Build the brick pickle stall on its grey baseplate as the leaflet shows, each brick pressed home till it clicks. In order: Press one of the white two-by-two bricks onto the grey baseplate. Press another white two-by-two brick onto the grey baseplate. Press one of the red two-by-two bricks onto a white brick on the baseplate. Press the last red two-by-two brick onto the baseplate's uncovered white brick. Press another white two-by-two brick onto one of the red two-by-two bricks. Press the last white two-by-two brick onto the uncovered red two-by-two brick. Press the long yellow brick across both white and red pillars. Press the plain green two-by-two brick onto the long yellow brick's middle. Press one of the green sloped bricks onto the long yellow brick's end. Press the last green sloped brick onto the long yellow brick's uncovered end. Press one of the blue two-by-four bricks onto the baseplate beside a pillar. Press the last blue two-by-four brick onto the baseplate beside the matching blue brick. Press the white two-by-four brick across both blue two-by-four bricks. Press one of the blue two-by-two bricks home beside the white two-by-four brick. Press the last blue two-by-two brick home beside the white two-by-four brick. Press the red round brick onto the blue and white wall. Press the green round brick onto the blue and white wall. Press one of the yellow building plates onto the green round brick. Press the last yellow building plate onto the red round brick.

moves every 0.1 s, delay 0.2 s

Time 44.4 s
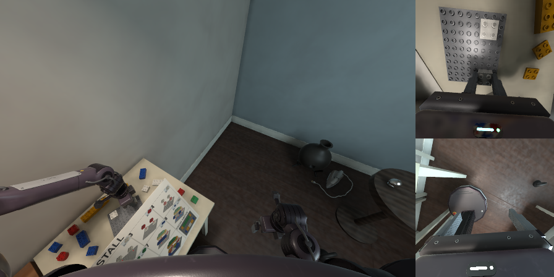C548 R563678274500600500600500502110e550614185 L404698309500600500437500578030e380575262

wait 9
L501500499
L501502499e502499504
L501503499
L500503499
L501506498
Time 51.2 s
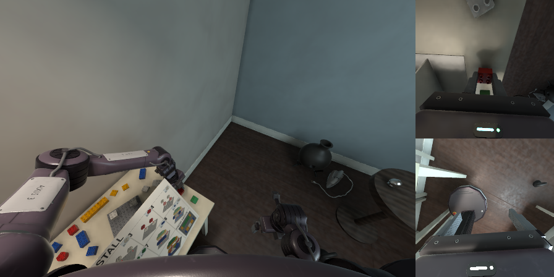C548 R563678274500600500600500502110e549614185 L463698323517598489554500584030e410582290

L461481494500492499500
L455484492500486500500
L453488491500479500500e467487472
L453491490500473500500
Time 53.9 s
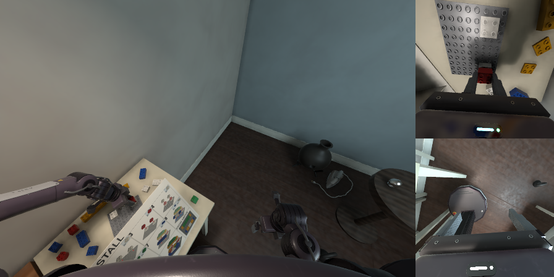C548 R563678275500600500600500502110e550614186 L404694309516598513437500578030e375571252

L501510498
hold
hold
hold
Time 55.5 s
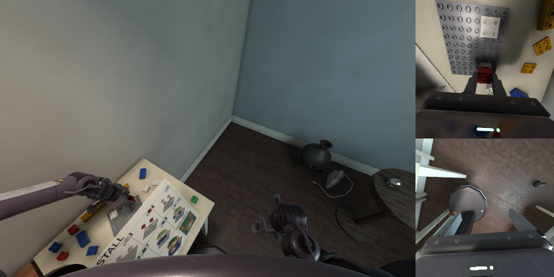C548 R563678275500600500600500502110e550614186 L404694309516598513437500578030e375570253

L501508498
hold
hold
L501503498
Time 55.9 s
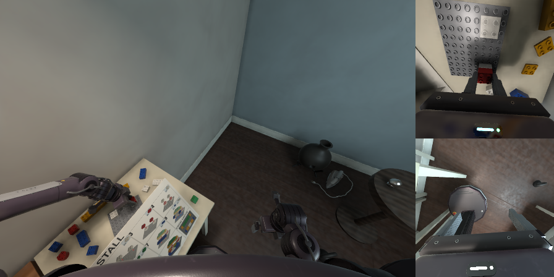C548 R563678275500600500600500502110e550614186 L404695310516598513437500578030e375572254

L501500498500500500515
hold
hold
hold
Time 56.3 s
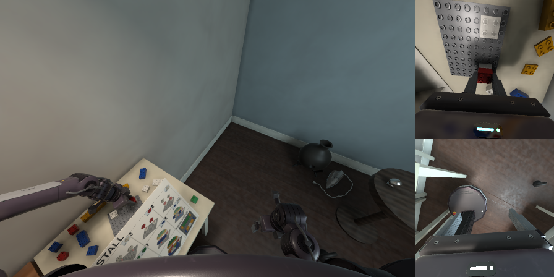C548 R563678275500600500600500502110e550614186 L404695310516598513437500578030e375571253

hold
hold
L500497500
L500488500
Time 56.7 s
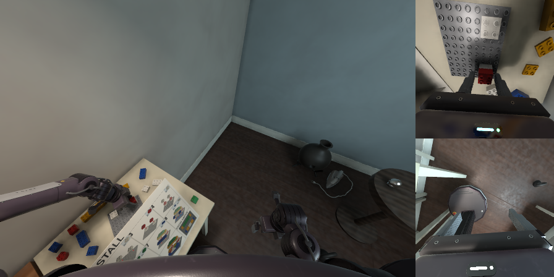C548 R563678275500600500600500502110e550614186 L404695309516598513437500578045e375571253

L500478499500499500500
L494476495500493500500
L486479491500486500500
L478484488500479500500
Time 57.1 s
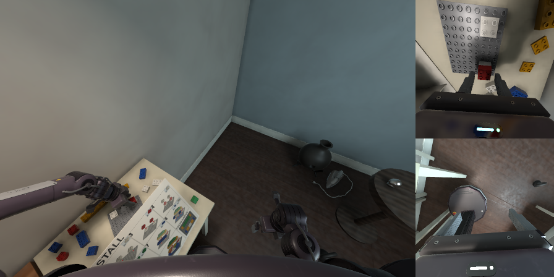C548 R563678274500600500600500502110e550614185 L404691309516598513437500577045e374569250

L472488486500475500500
L467494483500471500500
L464499481500468500500
L462504480500467500500
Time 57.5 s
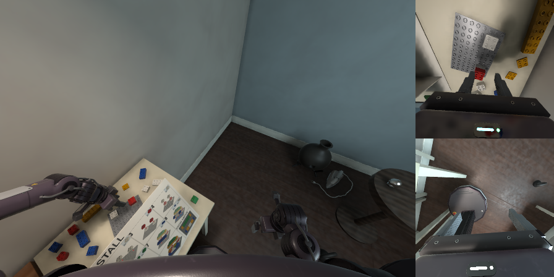C548 R563678275500600500600500502110e550614186 L394683305511598517417500555045e371563241

L461506480500466500500
L461508480500466500500
L461508480500467500500
L461508479500467500500
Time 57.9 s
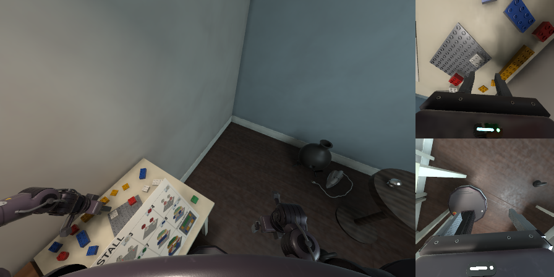C548 R563678275500600500600500502110e550614186 L375685296500598520400500501045e370559233

L461509479501466500500
L462509478500466501500
L464509479500468501500
L471507483500474500500
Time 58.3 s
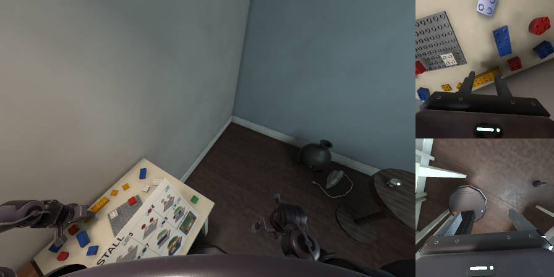C548 R563678275500600500600500502110e550614186 L360689288492598519410501457045e370559232

L479505488500481500500
L486503491500487500500
L492501494500491500500
L496500496
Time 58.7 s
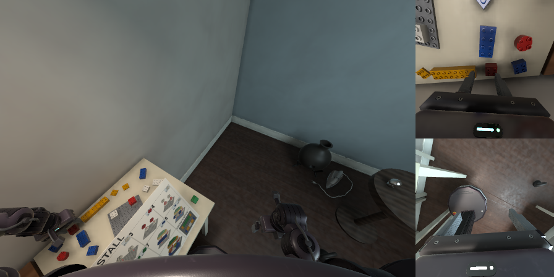C548 R563678275500600500600500502110e550614186 L345693280484598513435500424045e371561233

L499499498500499501500
L501499499
hold
hold
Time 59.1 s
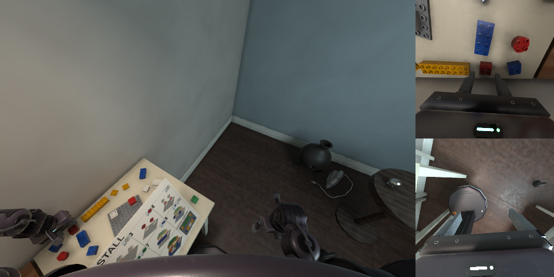C548 R563678275500600500600500502110e550614186 L343693279483598512440500420045e371561233

L500508498
L499516497500501500500
L500516498
L501512499e502508511
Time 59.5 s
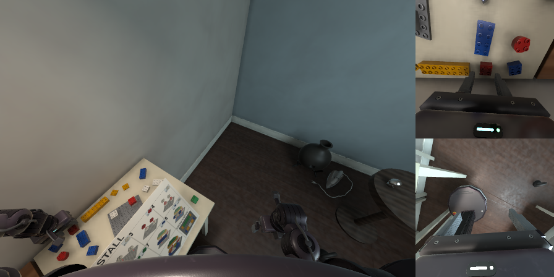C548 R563678275500600500600500502110e550614186 L343695279483598512440500420045e371562234

L501508499
L501503500501500500475
L501501497
L501500499
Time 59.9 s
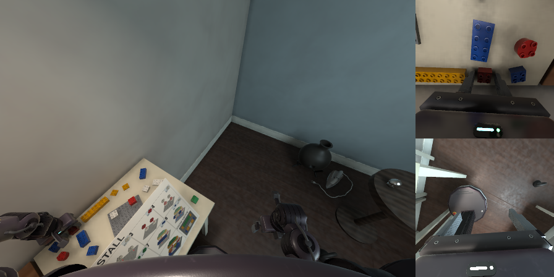C548 R563678275500600500600500502110e550614186 L343701279483598513439500421045e372566239

hold
hold
hold
L501498499
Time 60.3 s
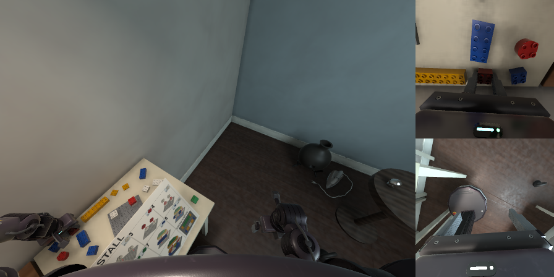C548 R563678275500600500600500502110e550614186 L343702279484598513439500420030e371567239

L501491499
L501484499500501500500
L505480501500507500500
L510479503500514500500
L515479505500521500500
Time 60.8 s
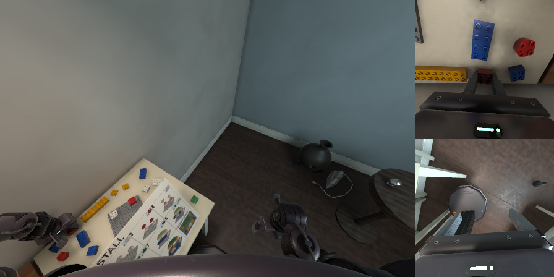C548 R563678275500600500600500502110e550614186 L343699279484598513439500421030e371564236

L519480507500525500500
L523484508500529500500
L526488509500532500500
L528491510500533500500
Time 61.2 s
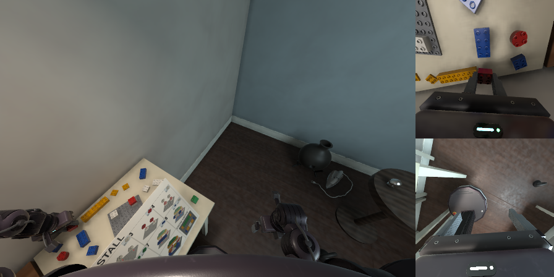C548 R563678275500600500600500502110e550614186 L349690281488598517418500442030e370558230

L529493510500534500500
L530494510500534500500
L530495509500533500500
L530496509500533500500
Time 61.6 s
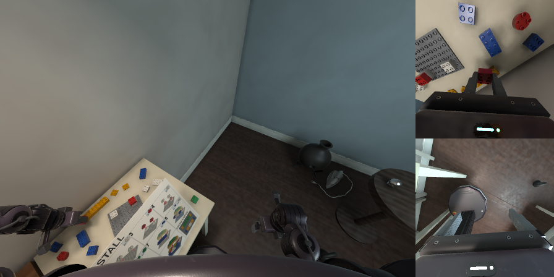C548 R563678275500600500600500502110e550614186 L361686286498598520401500489030e370556228

L531497509500533500500
L530499509500533500500
L528502509500532500500
L523508507500527500500
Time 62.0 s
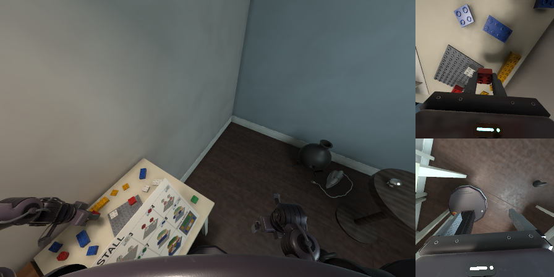C548 R563678275500600500600500502110e550614186 L374684290508598519408500539030e370557230

L517514504500519500500
L511514502500513500500
L508511501501509500500
L504509500
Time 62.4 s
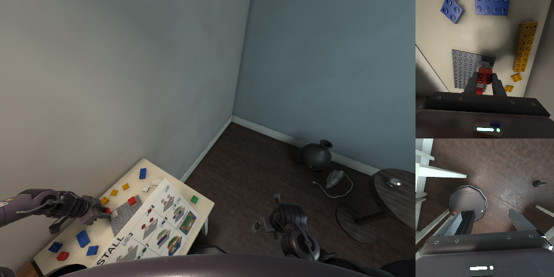C548 R563678275500600500600500502110e550614186 L383688294515598514431500572030e371562236

L502507499500501500500
hold
hold
hold
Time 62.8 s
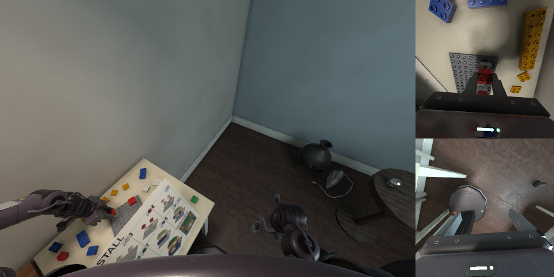C548 R563678275500600500600500502110e550614186 L385693294516598513437500578030e371565239

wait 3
L501501500
L501503500
L502504499
L501504499e501500506
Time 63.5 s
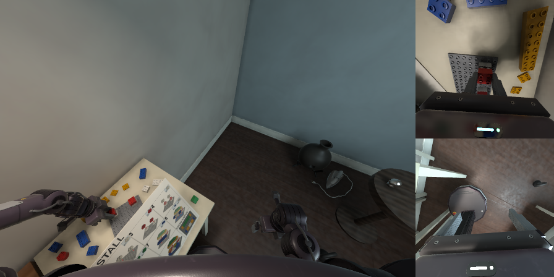C548 R563678275500600500600500502110e550614186 L385694294516598513437500578030e371566240

L500506500
L500508500
L501508499500500501500
hold
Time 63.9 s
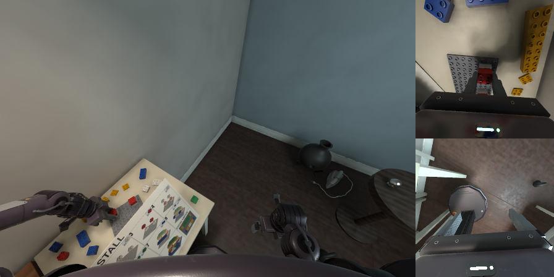C548 R563678275500600500600500502110e550614186 L385696295517598513437500578030e371566242

hold
L500503499
L500500499500500500513
hold
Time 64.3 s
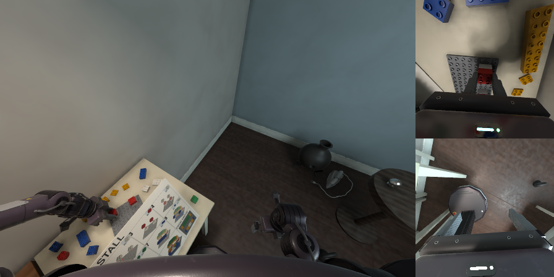C548 R563678275500600500600500502110e550614187 L385696295517598513437500578030e371566242

L501500499
hold
hold
hold
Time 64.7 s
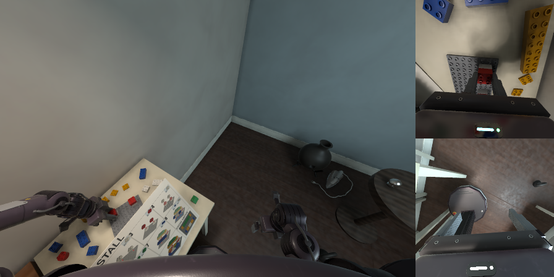C548 R563678275500600500600500502110e550614186 L385696295517598513437500578030e372566241

hold
hold
L501497499
L501488499
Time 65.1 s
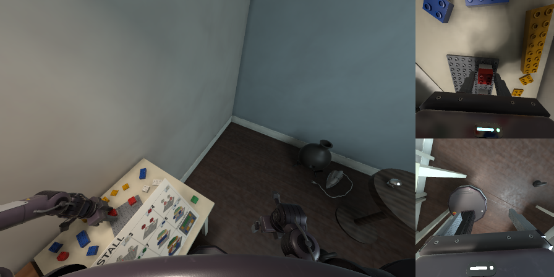C548 R563678275500600500600500502110e550614186 L385696294517598513437500578043e372566241

L501478497500501501504
L503476486500504500500
L506479472500507499500
L508482460500510498500
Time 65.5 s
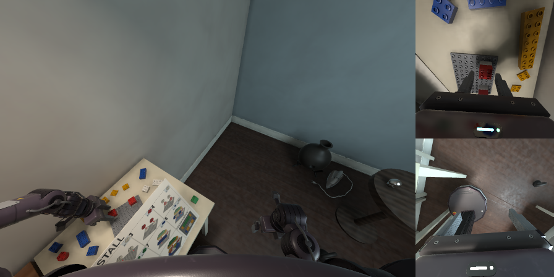C548 R563678275500600500600500502110e550614186 L386690293516598513438500579047e371563238

L509485451499513497500
L511490443499515497500
L513496437499517497500e503482473
L514501435499517497500e504485478
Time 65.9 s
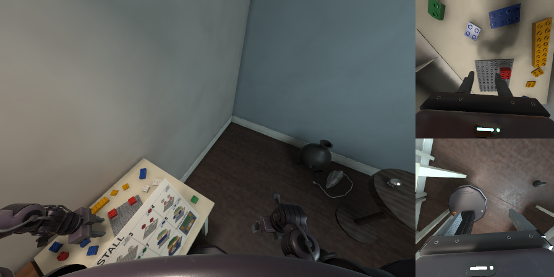C548 R563678275500600500600500502110e550614186 L389683275521597509453502588047e370555226

L515504435499517497500e503487485
L515507434498517497500e502489493
L515510435498517497500e501496498
L517514437498518497500
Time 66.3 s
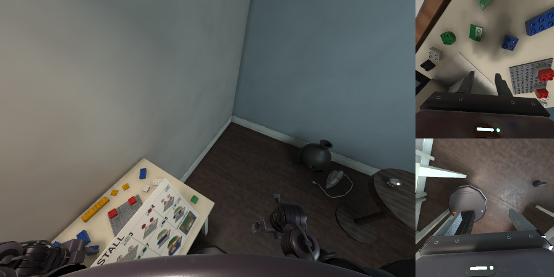C548 R563678275500600500600500502110e550615186 L395684247527596501477505597047e372548217

L517515441498517498500
L515514452498513498500
L511511465499510499500e497511518
L508508476499507500500
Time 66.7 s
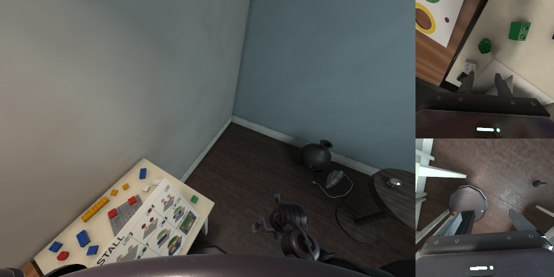C548 R563678275500600500600500502110e550614186 L401690220529595490503509600047e371548219

L506505484499504500500
L503502493
L502500497
L501500500500500500500
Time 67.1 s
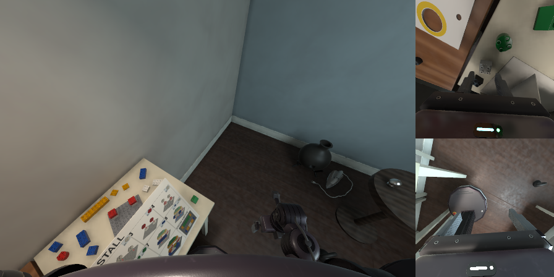C548 R563678275500600500600500502110e550614186 L404693210529595487512510599047e370553224

hold
hold
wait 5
L501508500500501500500
L500516500500502500500
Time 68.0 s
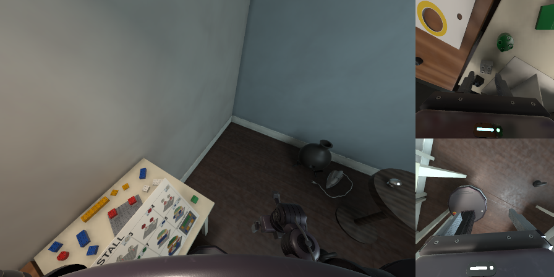C548 R563678275500600500600500502110e550614186 L404693211529595487513510599047e370553224

L500516500
L500512500
L501508499
L501504498500500500473
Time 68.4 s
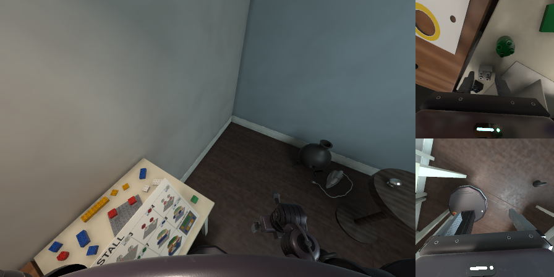C548 R563678275500600500600500502110e550614186 L404699211529595486514510598047e370559228

L501501499
hold
hold
hold
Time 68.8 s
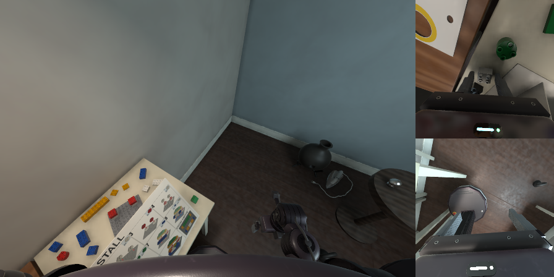C548 R563678275500600500600500502110e550614186 L404701211530595486514510598047e370561229

hold
hold
hold
L501498499
L501489499
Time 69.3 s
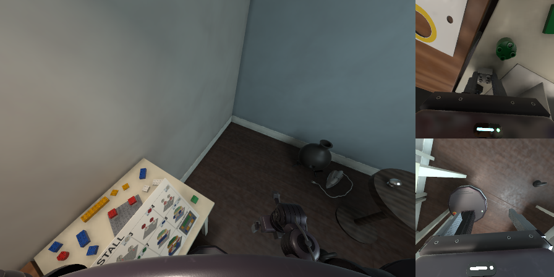C548 R563678275500600500600500502110e550614186 L404701211529595486514510598031e370561229

L501479502500499500500
L499474512500496500500
L496473524500493500500
L493474536500489500500
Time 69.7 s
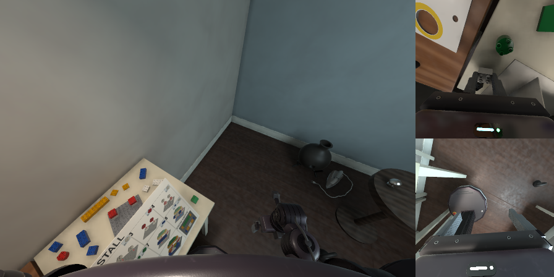C548 R563678275500600500600500502110e550614186 L404695212529595486513510599031e370556226

L491476545500487500500
L490481554500485500500
L488486560500483499500
L487490563499482499500
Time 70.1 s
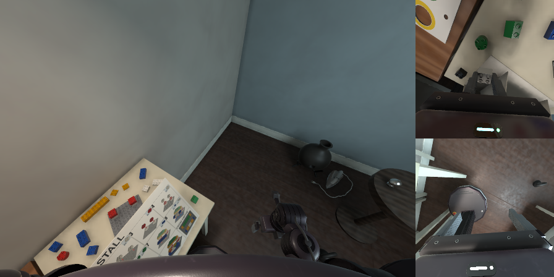C548 R563678275500600500600500502110e550614186 L400684229531595492496510599031e371545220

L487492564500482500500
L487494565500482501500
L486495564500482500500
L486498564500483500500
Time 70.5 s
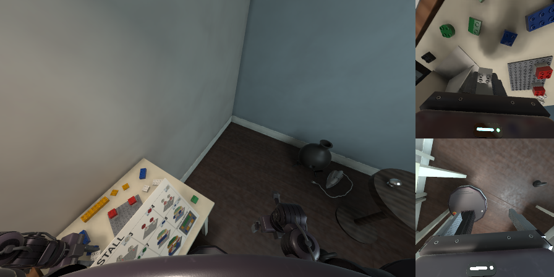C548 R563678275500600500600500502110e550614186 L394680257533595500469510594031e371546220

L487501561500483501500
L490507550501486501500
L493513536501490500500
L495514523501493500500
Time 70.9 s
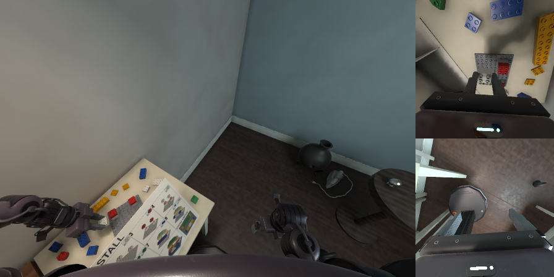C548 R563678275500600500600500502110e550614186 L388680285531595508445511583031e370555228

L497511514500495501500
L499508506
L501506501
L501504499
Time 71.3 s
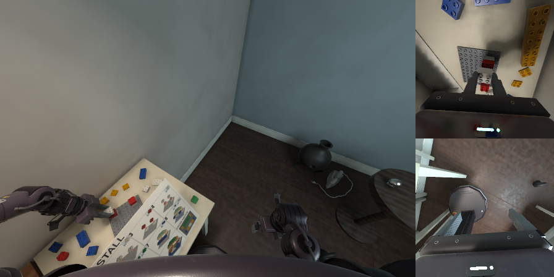C548 R563678275500600500600500502110e550614186 L386686294530595511437511577031e371562236

hold
hold
hold
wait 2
L501498498
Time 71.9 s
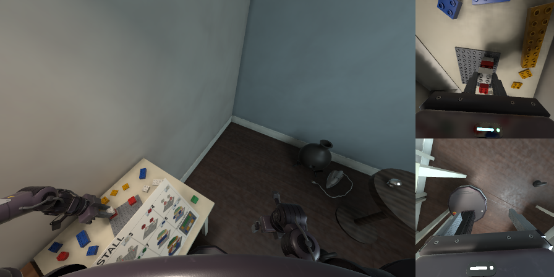C548 R563678275500600500600500502110e550614186 L386688294530595511437511577031e371564237

hold
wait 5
L500501500
L500503500
L500504500
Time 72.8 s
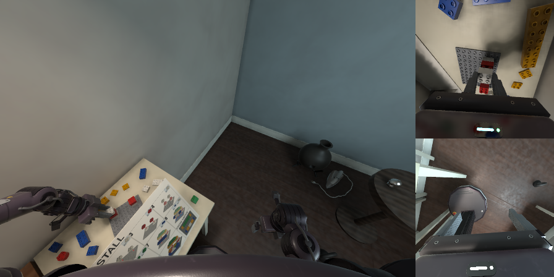C548 R563678275500600500600500502110e550614186 L386687294530595511437511577031e371564237

L501504499
L501506499
L501509498
hold
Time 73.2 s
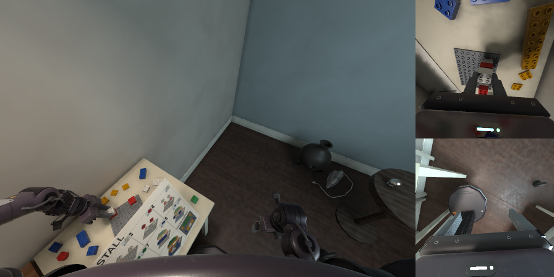C548 R563678275500600500600500502110e550614186 L385689295530595512437510577031e371565238

hold
L501507499
hold
L501506498
L501503499
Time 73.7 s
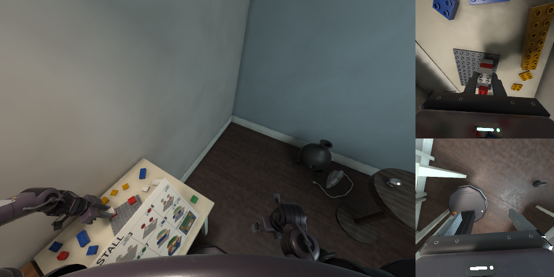C548 R563678275500600500600500502110e550614187 L385690295530595512438510577031e371566239

L501500499500500500514
hold
hold
hold
hold
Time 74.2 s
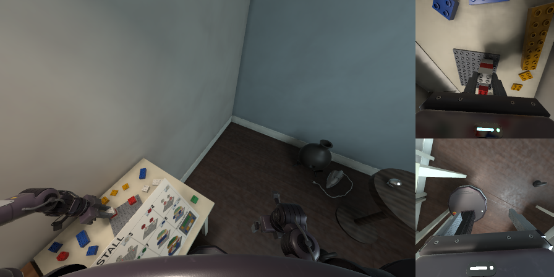C548 R563678275500600500600500502110e550614186 L385690295530594512438510577031e371565238

hold
L501497499
L501491498
L502484500500499501500
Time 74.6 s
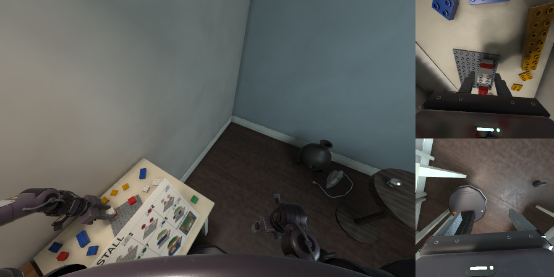C548 R563678275500600500600500502110e550614186 L385690295530595512438510577045e371565238

L507480507499496503500
L514481514498492504500
L520487522497488506500
L525494529496485507500
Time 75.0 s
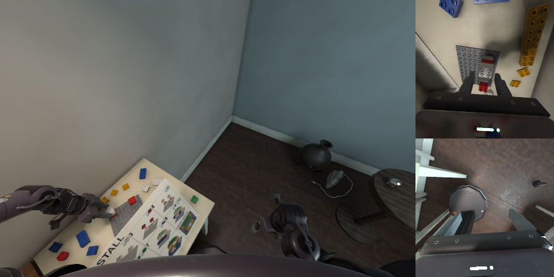C548 R563678275500600500600500502110e550614186 L387685296528595512435509576045e371562236

L530502534495483508500
L533510537494481508500e513525542
L534517538493480508500
L533520537493481508500
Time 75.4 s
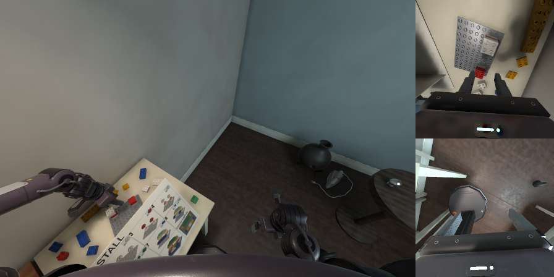C548 R563678275500600500600500502110e550614186 L397682308516598511420506559045e372567243

L528518528494485506500
L521513520495489504500
L513509513497492503500
L509506508498495502500
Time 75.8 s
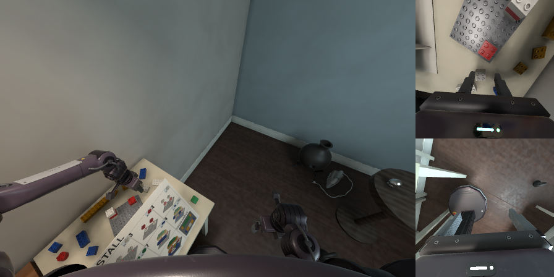C548 R563678274500600500600500502110e550614185 L411691324502600503405501533045e385582266

L505502503499497501500
L502500500500499500500
hold
L501499499
